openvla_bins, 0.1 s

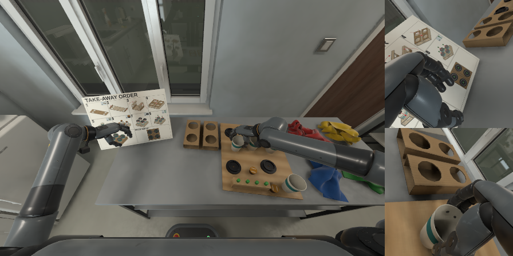R 250 75 704, 0 66 75, -64 -57 51, 54, tips 17 10 124, 27 81 125, 6 81 125, -13 40 62. L -341 58 641, 21 54 81, -60 73 -33, 44, tips 17 -17 124, 26 -77 124, 6 -77 124, -15 -77 121. Base. Head 0 49. Camera 654, 0 -66 -75

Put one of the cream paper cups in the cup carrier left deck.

126 120 121 128 128 128 102 128 125 128 128 129 128 128 129 128 128 128 127 128 128 128 128 128 128 116 128 128 128 128 128 128 128 128 128 128 128 128 128 128 128 128 128
